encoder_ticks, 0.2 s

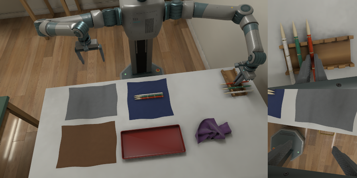R joints 120 77 -92 136 -65 103 -118, 363 -375 1073, 0 0 -100, 0 -100 0, 128. L joints 102 72 -110 85 94 -81 -79, 564 604 890, 0 0 -100, -100 0 0, 11. Torso joints 663. Base. Camera 1136 -133 1934, -51 1 -86, 11 99 -6
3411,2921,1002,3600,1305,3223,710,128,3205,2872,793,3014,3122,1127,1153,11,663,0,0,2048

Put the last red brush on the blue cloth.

3411,2921,1002,3600,1305,3223,710,128,3206,2872,793,3012,3123,1125,1152,8,663,0,0,2048
